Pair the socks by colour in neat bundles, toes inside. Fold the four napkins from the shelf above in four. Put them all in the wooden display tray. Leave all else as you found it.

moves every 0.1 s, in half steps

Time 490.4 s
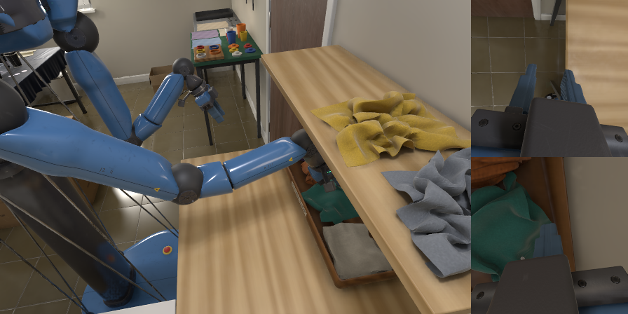C541 R570651384561579508579438507000e459607352 L474635467547588499496500400036e390633440

R505496495520524503500
R505496495520526503511
R503498494520526505500
R503496494518526505504
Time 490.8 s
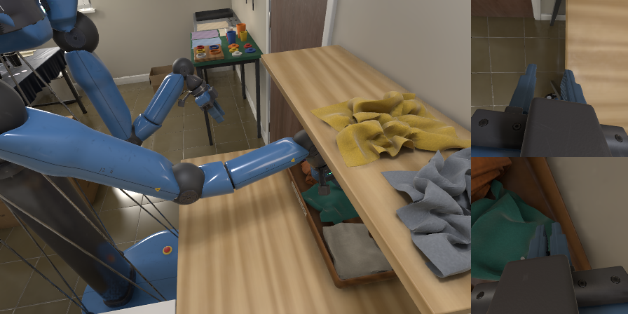C541 R571650383560579509579442482011e460606352 L474635467547588499496500400036e390633440

R505496495518526503500
R505498495520524503504
R503498494520524503500
R503498496520526503503
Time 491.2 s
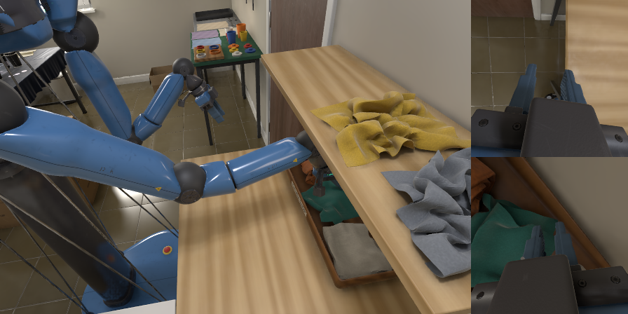C541 R572649382560579509575448459018e461606351 L474635467547588499496500400036e390633440

R503498496520526505500
R505498495518526505504
R505498495518524503500
R505496495520524503503
